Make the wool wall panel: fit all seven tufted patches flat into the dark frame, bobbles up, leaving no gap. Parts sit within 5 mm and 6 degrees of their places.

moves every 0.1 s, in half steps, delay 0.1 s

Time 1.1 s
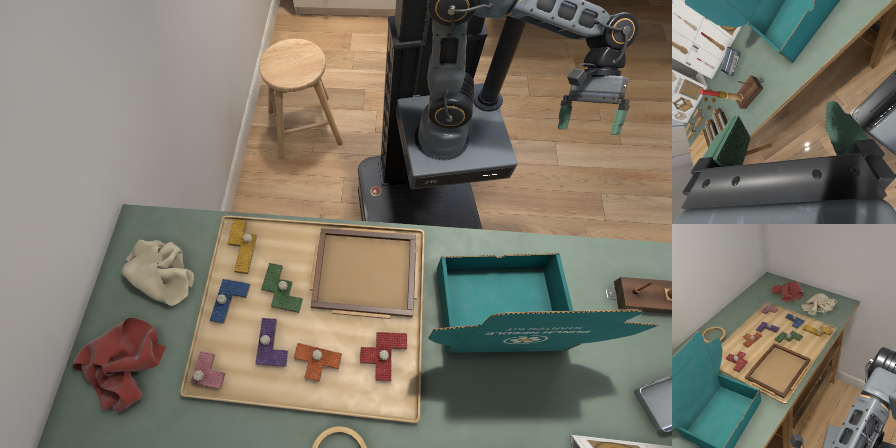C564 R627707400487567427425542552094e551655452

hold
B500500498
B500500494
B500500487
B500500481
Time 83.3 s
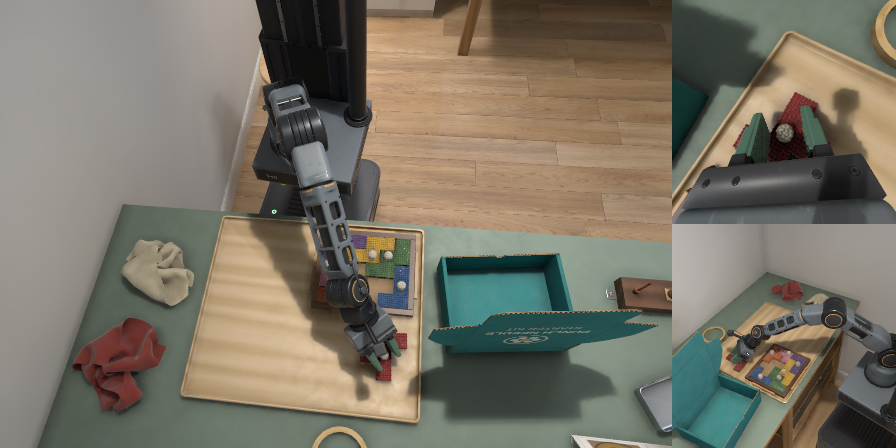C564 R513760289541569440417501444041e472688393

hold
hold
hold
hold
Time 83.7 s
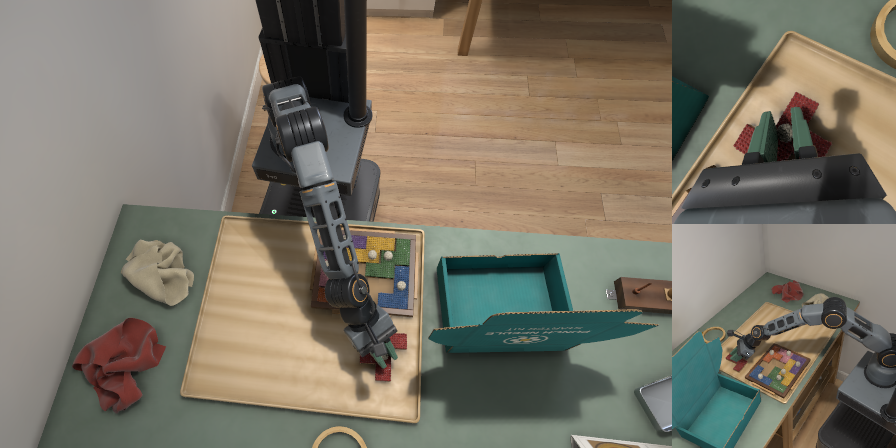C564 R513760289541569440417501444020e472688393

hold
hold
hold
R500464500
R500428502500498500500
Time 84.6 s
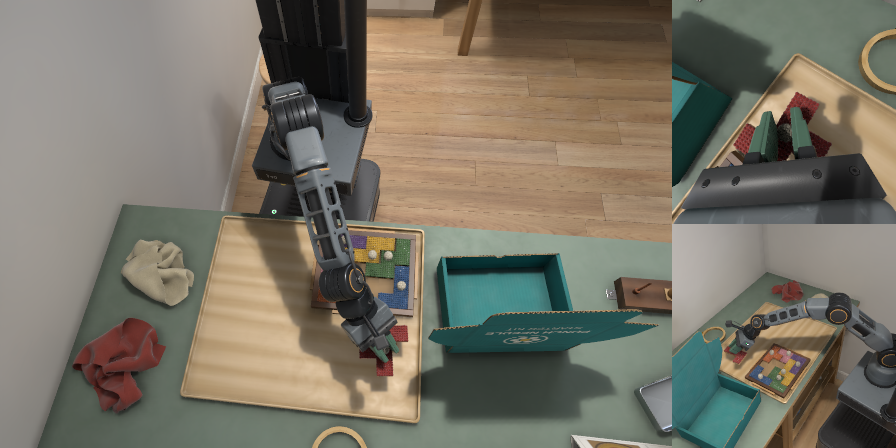C564 R513743292548569446425500434019e469681398

R501472539500462500500
R498482544500462500500
R498492546500462500500
R496496546500462500500
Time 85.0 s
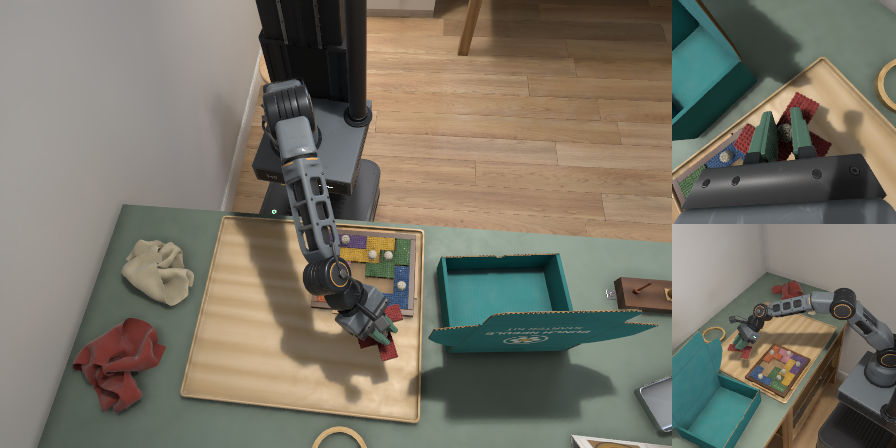C564 R513737301561569461446500416019e466677400

R496500546502462500500
R498500546502462500500
R496502544502462500500
R496502544500462500500
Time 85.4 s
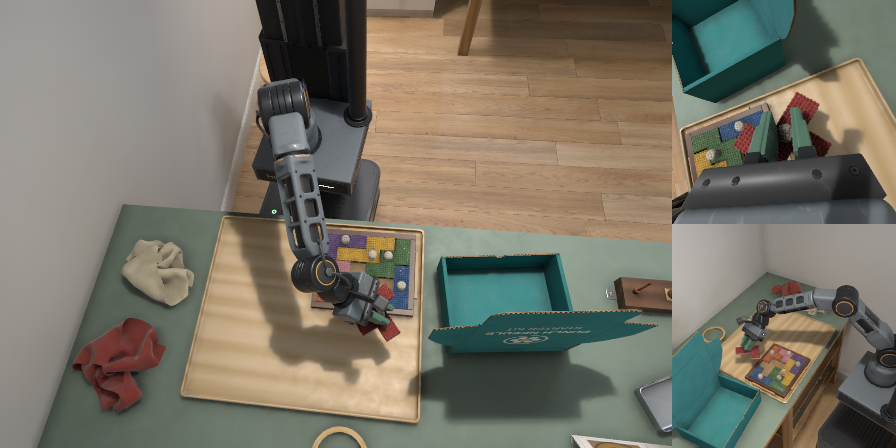C564 R512736311570569481473500404019e464677401

R496502544500462500500
R496502546502462500500
R494504546502460500500
R494504546500460500500
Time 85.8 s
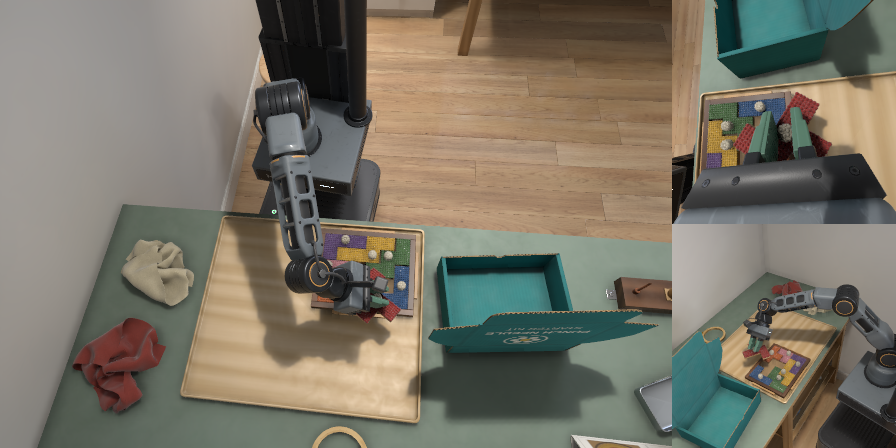C564 R511737322573568505506501400019e463677400

R494508546500462500500
R492516547502462500500
R493526541502462500500
R494538536502462501500
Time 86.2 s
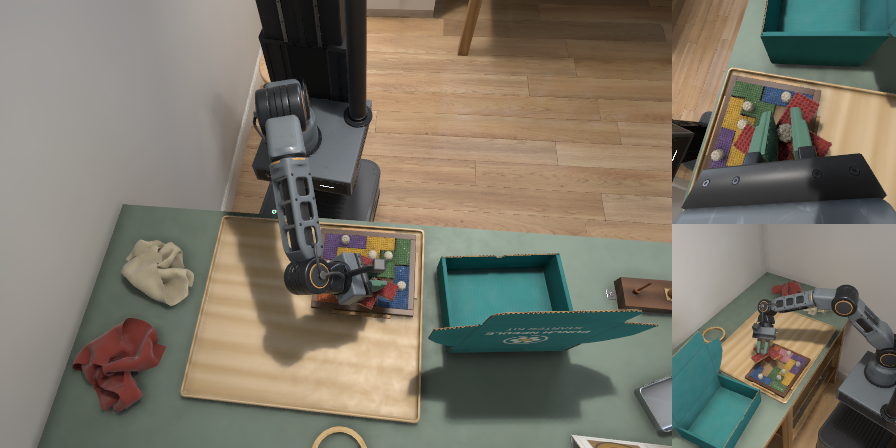C564 R509739331570568523531500405019e463678399

R496548528500466502500
R498554517500474500500
R497548507500484500500
R499536502
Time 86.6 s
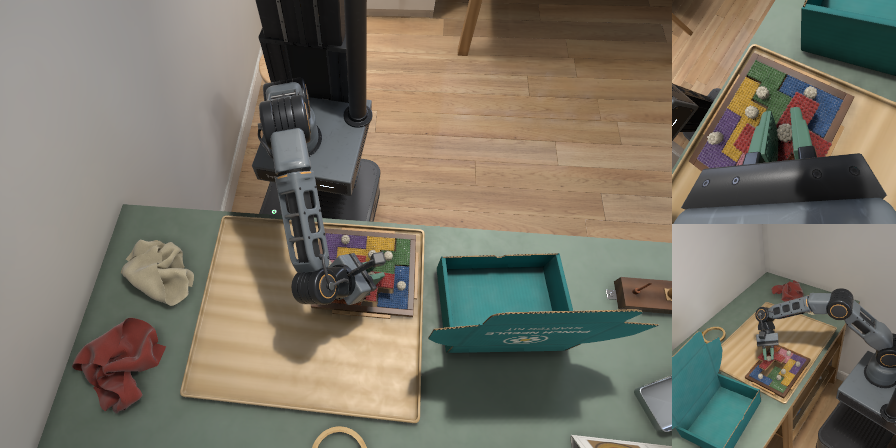C564 R508750336562568539552501414019e465684394

R500518500
hold
hold
hold
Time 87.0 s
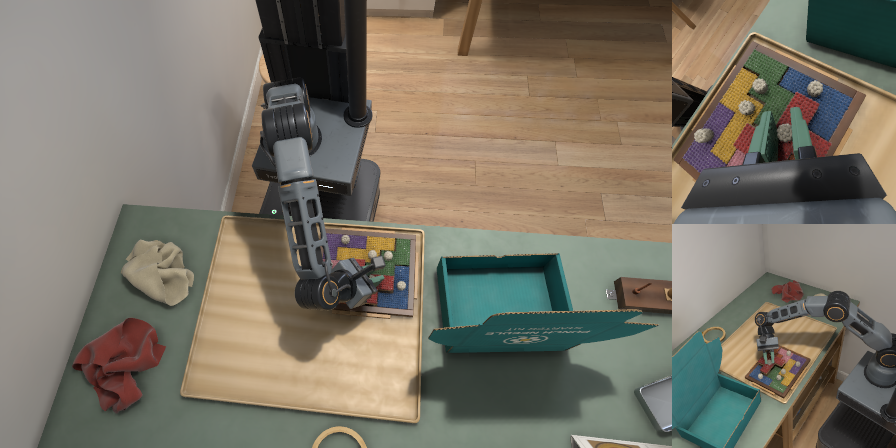C564 R508753336562568539553501415019e465685394

hold
R500504500
R500508500
R500510500
R500512500
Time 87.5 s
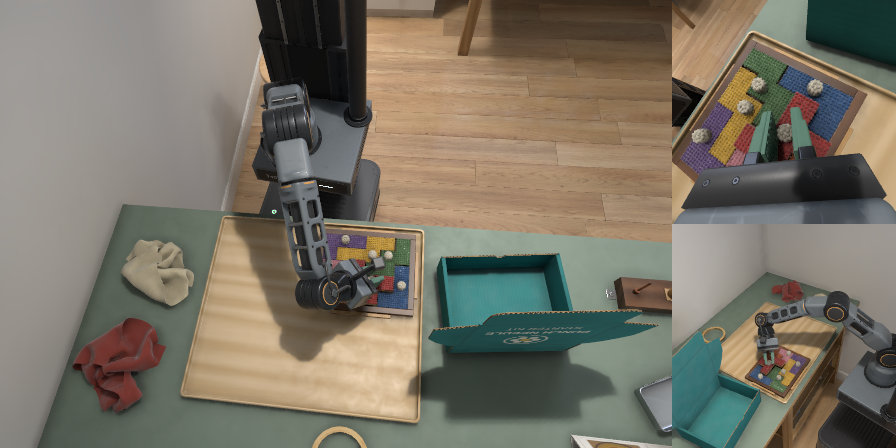C564 R508754336562568539553501415019e465685393

R500514502
R500516502
R500514500
R500512498
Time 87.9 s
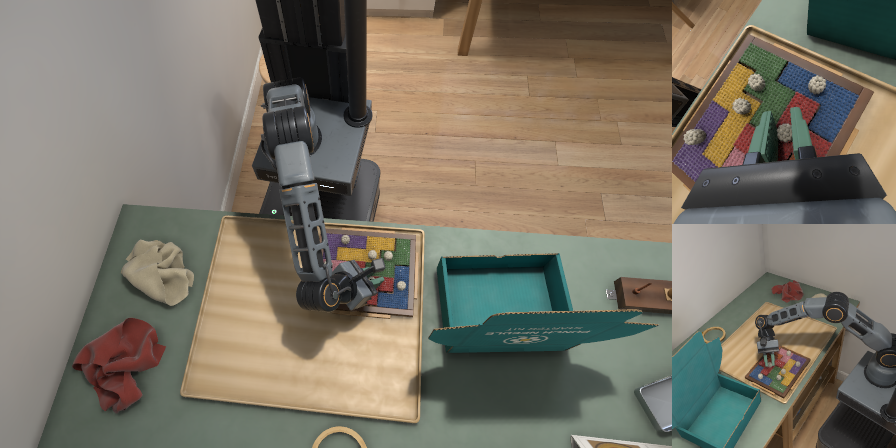C564 R509758336562568539553501415019e465686392

hold
hold
R498500500
hold
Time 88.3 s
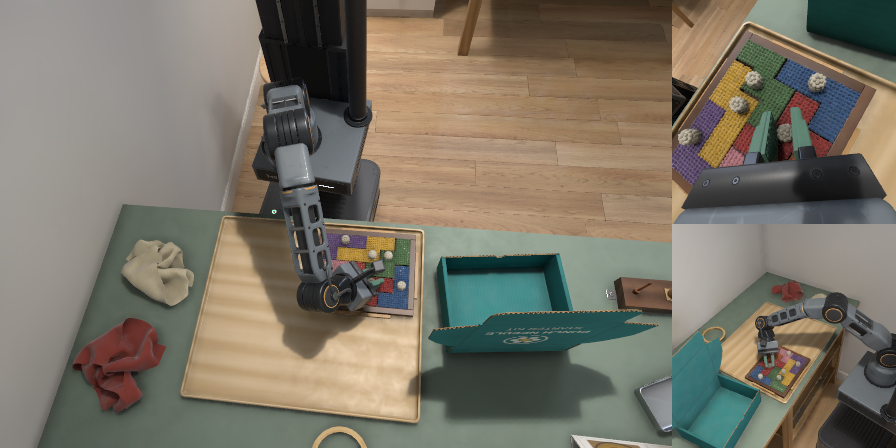C564 R508759336562568539553501415019e465687392

hold
hold
R500500500500498500510
hold
hold
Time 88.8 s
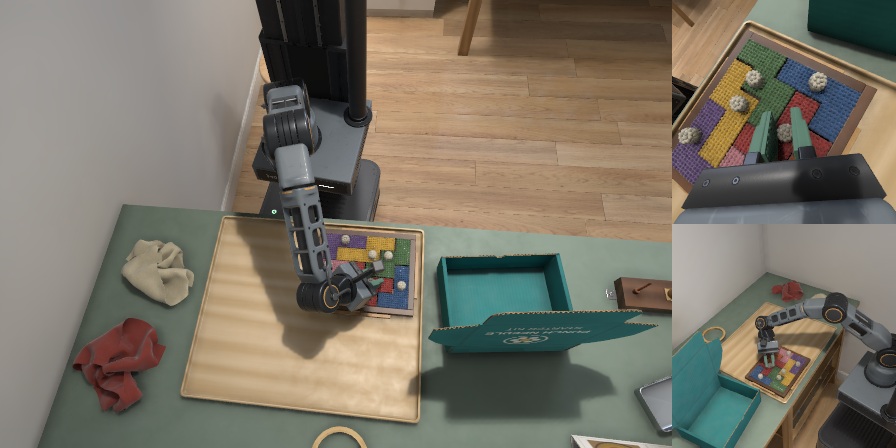C564 R508759336562568540553501415022e465687392

hold
hold
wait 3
R500468500
R498438499500500500540
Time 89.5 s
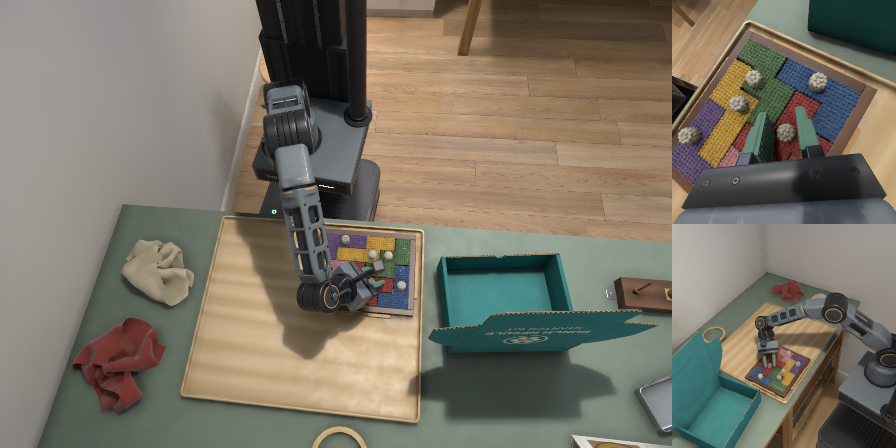C564 R508758336561568540553501415029e465686393

R487420495500500500540
R476416487502500500540
R471424482502500500540
R469440481500500500540
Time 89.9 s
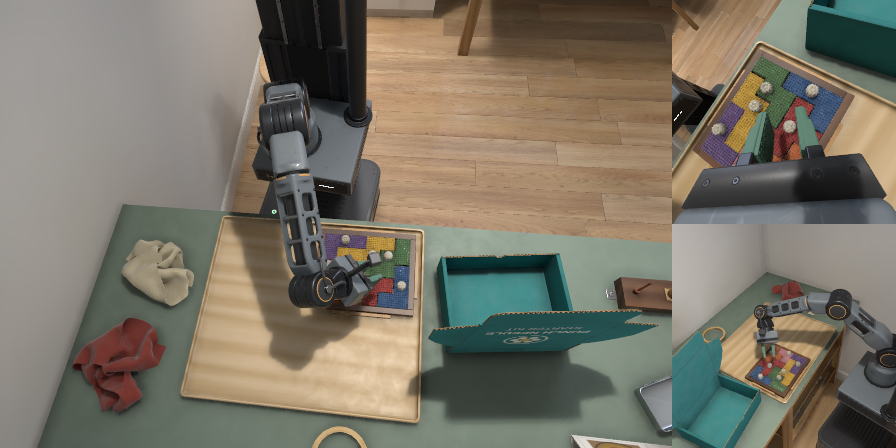C564 R505740334562568540553501415035e463682395

R471454482500500500540
R478468487500500500540
R488484493500500500536
hold
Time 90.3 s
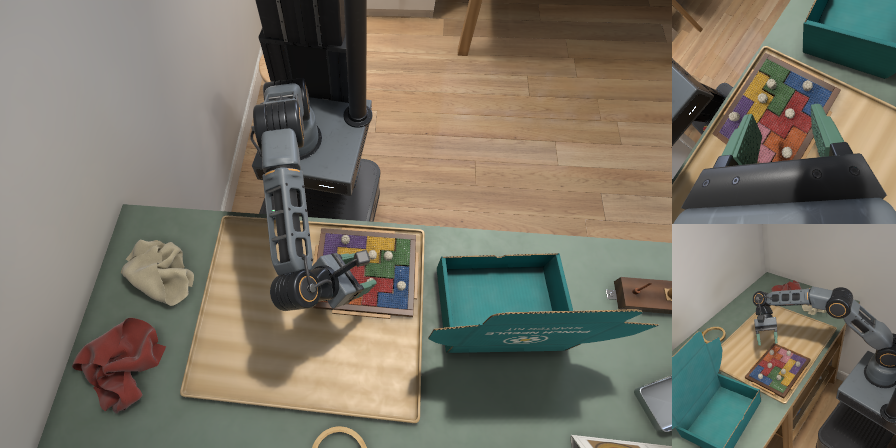C564 R499731331561568539553501415071e461683394

hold
hold
hold
hold
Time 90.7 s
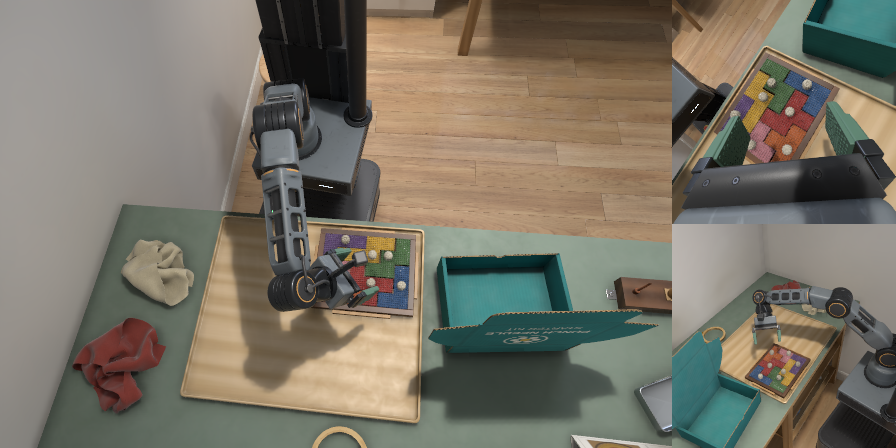C564 R499731331561568540553501415094e461683394

hold
hold
hold
hold
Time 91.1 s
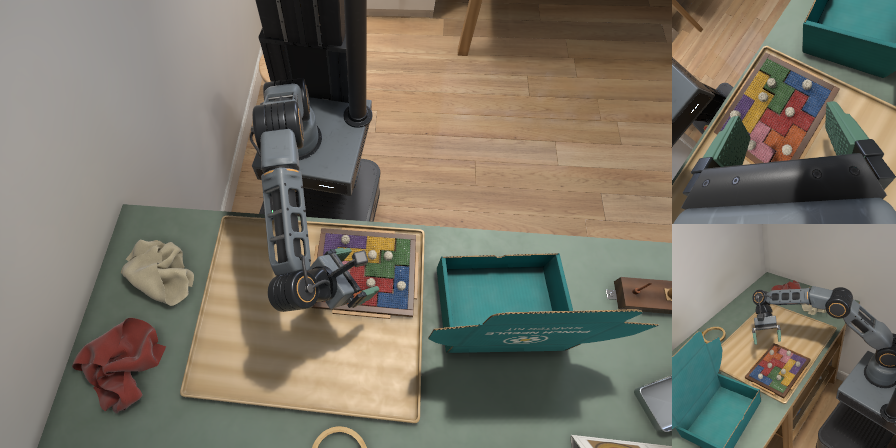C564 R499731331561568540553501415094e461683394

hold
hold
hold
hold
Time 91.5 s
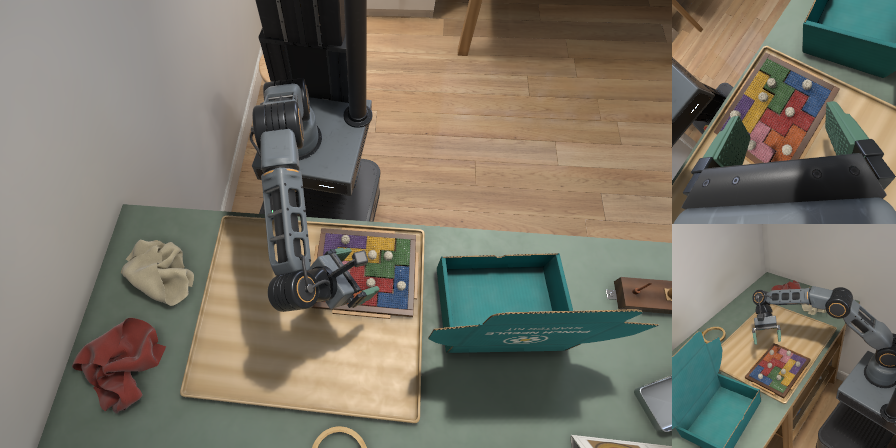C564 R499731331561568540553501415094e461683394

done
